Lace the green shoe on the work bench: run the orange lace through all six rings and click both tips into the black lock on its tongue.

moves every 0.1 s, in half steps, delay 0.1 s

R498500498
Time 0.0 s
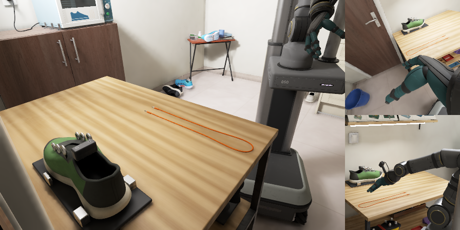C529 R613538411538558429409536480081t513490603i518589604m503590605e644478521

B501498499
B505492495
B511484490
B517475485
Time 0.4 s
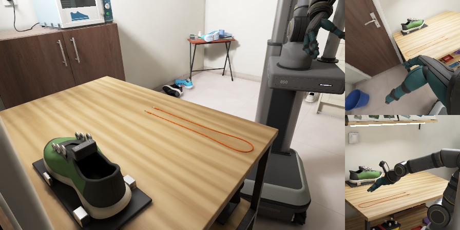C529 R611538411538558428408535481081t513490603i518589604m503590605e643478521

B522466481
B526459476
B529453472
B532448469
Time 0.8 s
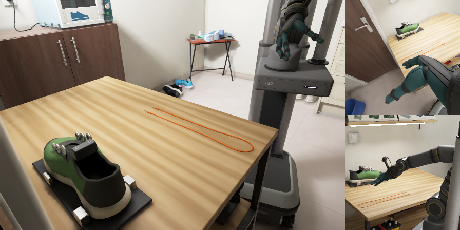C529 R587538409533558426408536486081t513490603i518589604m503590605e628478517

R498500500 B535443467
B538439465
B539437463
B539437463
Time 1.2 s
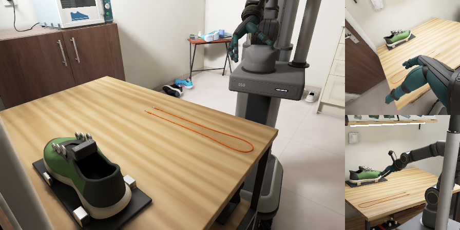C529 R551538409526558423407536495081t513490603i518589604m503590605e603478514

B538438464
B537440465
B535443467
B533448469
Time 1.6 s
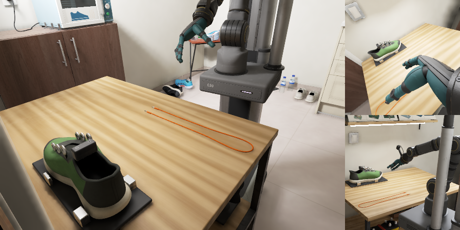C529 R511538413518558421407536505081t513490603i518589604m503590605e574478512

B529454473
B525460476
B521467481
B516476485
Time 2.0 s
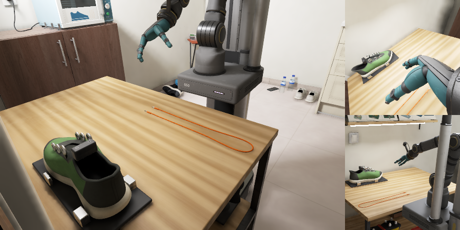C529 R483538419512558420407536512081t513490603i518589604m503590605e551478513

B510485491
B505493496
hold
hold
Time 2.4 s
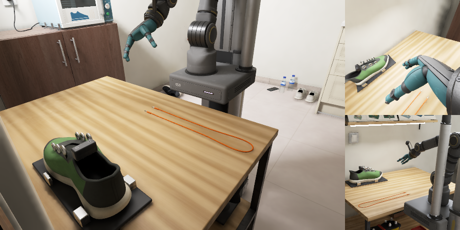C529 R474538421511558420408536514081t513490603i518589604m503590605e543478513

hold
hold
hold
R498508500e500508500
R498522500e500522500
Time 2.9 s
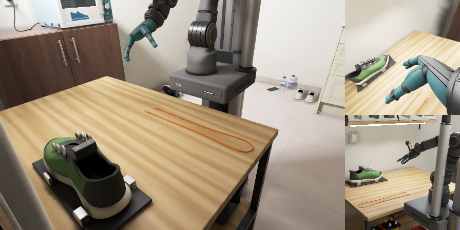C529 R475538421511558420408536514081t513490603i518589604m503590605e543478513

R498542500e500538500
R498556498e498546498
R498560498e498550496
R498556498e498550498
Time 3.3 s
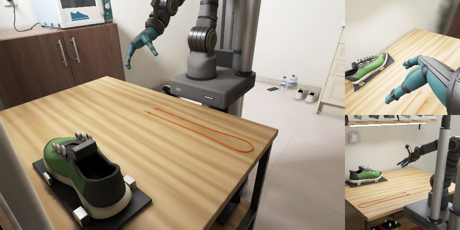C529 R475546421511559420408536514081t513490603i518589604m503590605e543484513

R498552500e500550500
R500550500e500550500
R500548500e502550500
R500540500e502552504
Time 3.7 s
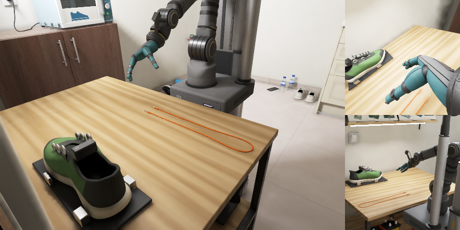C529 R475556421511558420408536514081t513490603i518589604m503590605e542493513

R498524500e502540504
hold
hold
hold
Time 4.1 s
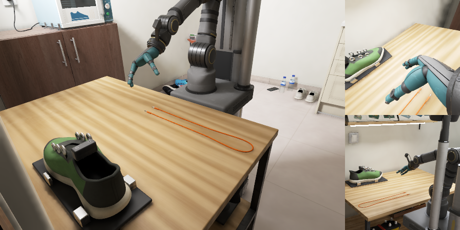C529 R475560421511558420408536514081t513490603i518589604m503590605e543500513

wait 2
R489500491503498506500
R480500480507492511500
R461500458514486523500
R446500441521478532500
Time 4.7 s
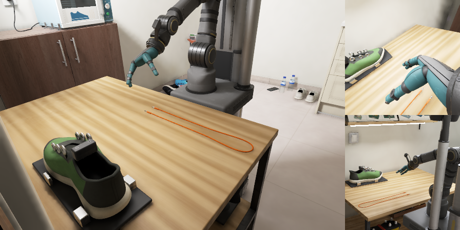C529 R474560420510560421406533513081t513490603i518589604m503590605e542499511

R432500427526474540500
R423498419529468543500
R421500414531466545500
R419500412533462543500
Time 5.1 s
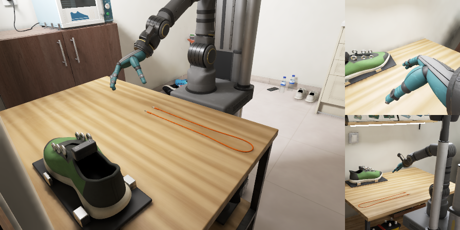C529 R463560408507573432401510501081t513490603i518589604m503590605e533496497

R419506414532460541500
R419510416534458539500
R419518418534458537500
R421522418534458535500
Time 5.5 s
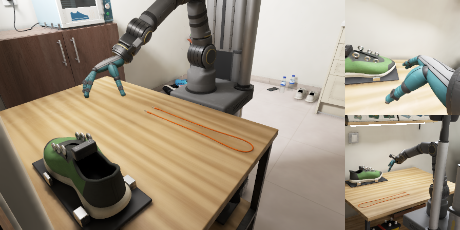C529 R449562393501587450404488477081t513490603i518589604m503590605e518499483

R423528417536456533500
R423528415535454531500
R427528419535456527500
R432526429532460523500
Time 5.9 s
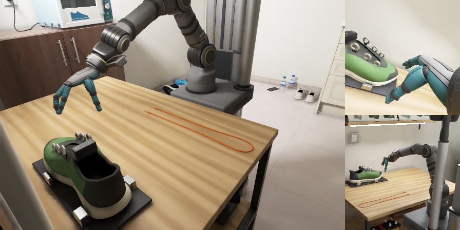C529 R435567379494595470418478448081t513490603i518589604m503590605e501509471

R448520447526468515500
R464514465517478510500
R482506482
hold
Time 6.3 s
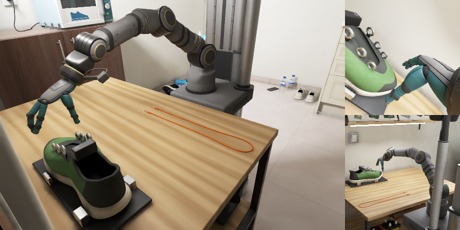C529 R425571369488598485433481428081t513490603i518589604m503590605e489524462

hold
hold
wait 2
R498498502
hold
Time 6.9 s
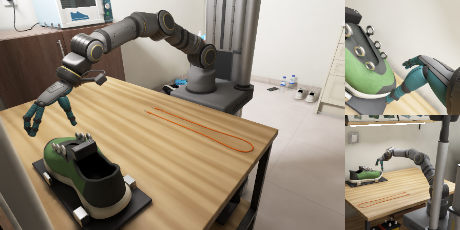C529 R424571368488598486434481427081t513490603i518589604m503590605e489526460

hold
hold
R500512500
R500526498
R502546496
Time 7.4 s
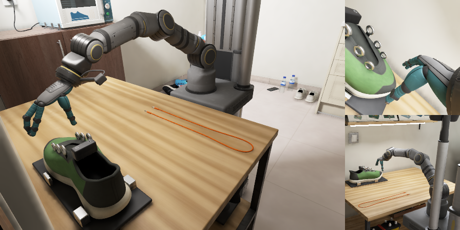C529 R424571368487598486434481427081t513490603i518589604m503590605e489526460

R501558494
R499560494
R497556494
R495546494500500502500
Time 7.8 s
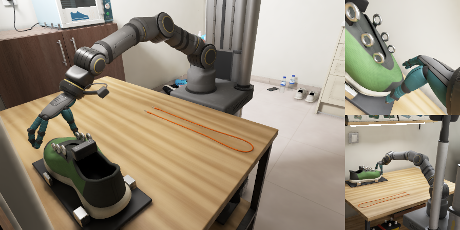C529 R424581367488598486434481427081t513490603i518589604m503590605e488528459

R496540496
R496530496
R496524498
hold
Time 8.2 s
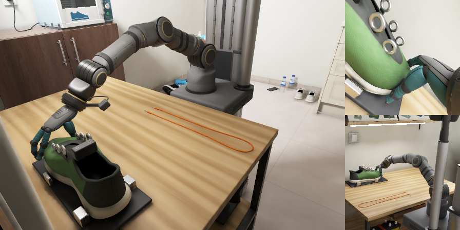C529 R423588366487598486434481427081t513489603i518590604m503590605e487531457

hold
Rt501503501i500496501
Ri500497501m500497500
Rm500492500
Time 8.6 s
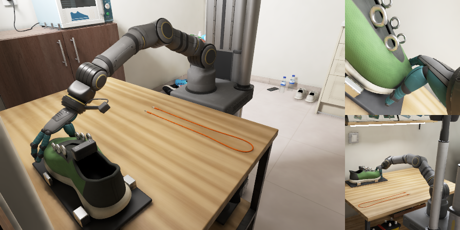C529 R423589366487598486434480427081t512487602i517591603m503590605e487532457

Rm500488500
Rt501501501m500488500
Rm500488500
Rt501505502i500496502m500495501
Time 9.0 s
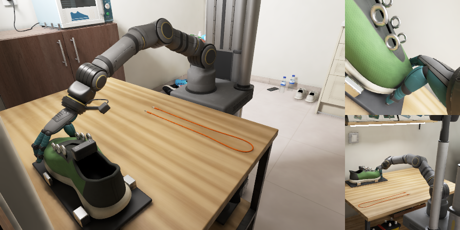C529 R423590366487598486434480427081t512488603i517591603m503578605e487532457

Rt502519505i500488504m500499500
Rt502530505i500481504m500496499
Rt503537504i500474505m500492499
Ri500476504m500491499
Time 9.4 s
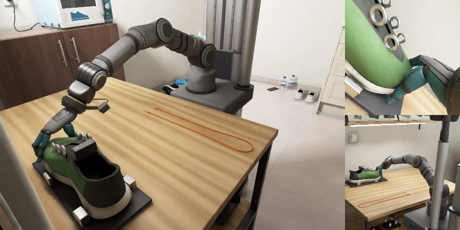C529 R423589366487598486434480427077t509493604i517587605m503577605e487532457

Rt506530502m501490499
Ri499479503
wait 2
R508506499500502500500t507527502i499480503m500491499
R513506505500506500500
R524506514500512500500
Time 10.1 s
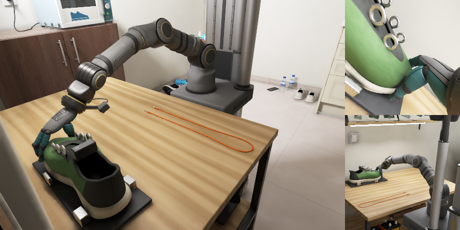C529 R423589366487598486434481427071t509498605i518586605m503576605e487532457

R532506523502516500500t509525502
R545508530502520500500t504525500m501491499
R552508535502522500500
R558506536500524500500
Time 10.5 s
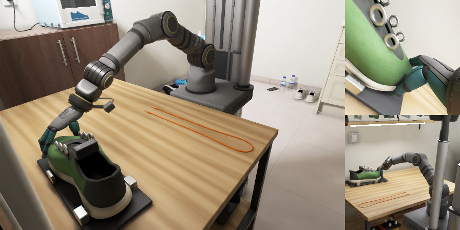C529 R426589370485598487427481434067t509506606i517592603m502580606e492526457

R562506536500526500500e566454495
R564506534500526500500e566462493
R563506530502524500500e564468493
R565506526502524500500
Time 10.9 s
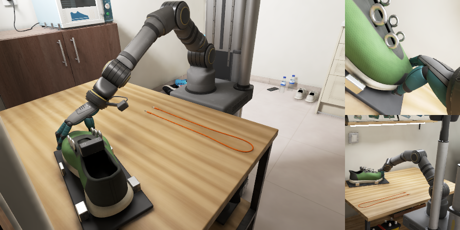C529 R434589376484598489418480447065t507509606i517592603m502580606e502518456

R567506525502524500500
R569506521502524500500
R570506519500522500500
R570506515500522500500
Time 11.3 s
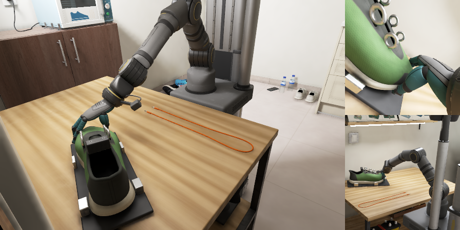C529 R442589381482598492410481460064t508510606i517592603m502579606e512514456

R574506513502522500500
R575506508502522500500
R575506506502522500500
R575506502502522500500
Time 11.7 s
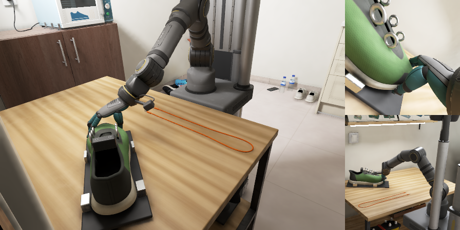C529 R452589385481598495405481474063t508510606i517592603m502579606e519511456

R576506498502522500500
R578506496502522500500
R576506492500522500500
R571506491500520500500
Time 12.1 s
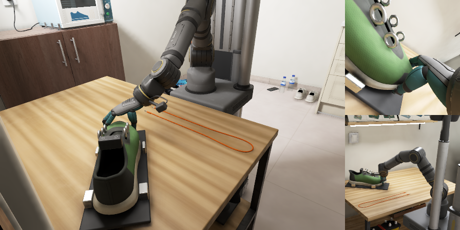C529 R461589386481598498402481489063t507510606i516592603m502579606e524511456

R565506489500516500500
R557506488502512500500
R547506487502508500500t504511500i500480505m501492499
Rt501504500i500493502m500497500
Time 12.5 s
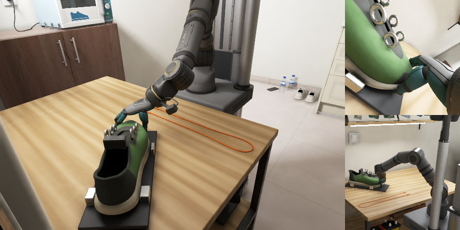C529 R469589387481598500402481501062t507511606i517592603m502579606e527511454

Rt500499500i500501500m500501500
Rt500498500m500501500
Rt500497500i501498501m501500500
Rt500497501i502495503m501500500
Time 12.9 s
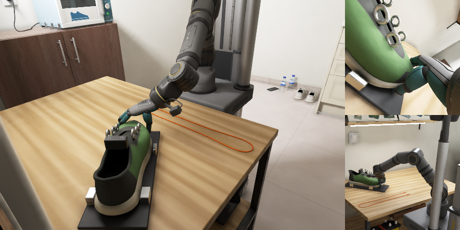C529 R471590386481598500402481502070t507510606i515601598m501583605e528512454

Rt501491500i502493504m502505500
Rt504487499i503489506m502507500
Rt506484497i503485507m503507500
Rt505489498i503482508m502504500
Rt503493498i504480508m501500499
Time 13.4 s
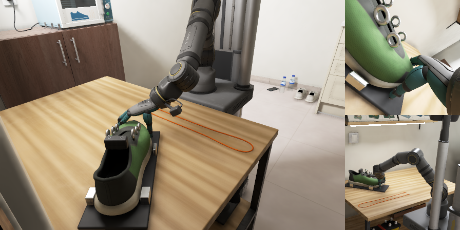C529 R471590386481598500402481502081t510497605i515600599m503590606e528512454

Ri504479508m500499500
Ri504478508m500499500
Ri504477507
Rt500499500i504477507
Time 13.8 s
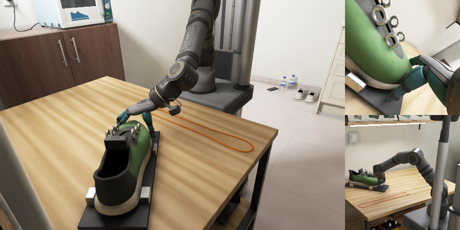C529 R471589386480598500402480503081t513490603i516596601m503590605e528512454

Ri503477507
Ri503477506
hold
R519508490
R519500492i502477505
R517486494502496498500
